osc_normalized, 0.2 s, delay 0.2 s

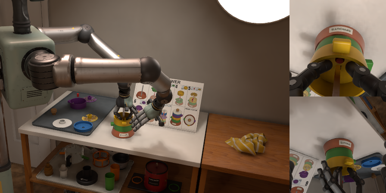R 605 -85 168, -4 54 -84, -100 -7 0, 126, tips 0 -75 145, 23 74 147, 0 74 147, -23 74 147. L 578 89 116, 10 13 -99, -91 41 -4, 18, tips 0 21 145, 23 -78 145, 0 -15 147, -23 -78 145. Base. Camera -217 -1292 937, 51 76 -39, 84 -53 6

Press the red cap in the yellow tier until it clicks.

[0.000, 0.000, 0.000, 0.000, 0.000, 0.000, -1.00, 0.000, 0.000, 0.000, 0.000, 0.000, 0.000, 0.000, 0.000, 0.000, 0.000, 0.000, 0.000, 0.000, 0.000, 0.000, 0.000, 0.000, 0.000, 0.70, 0.000, 0.000, 0.000, 0.000, -0.057, -0.040, 0.000, 0.000, 0.000, 0.000, -0.045, -0.028, 0.000, 0.000, 0.000]
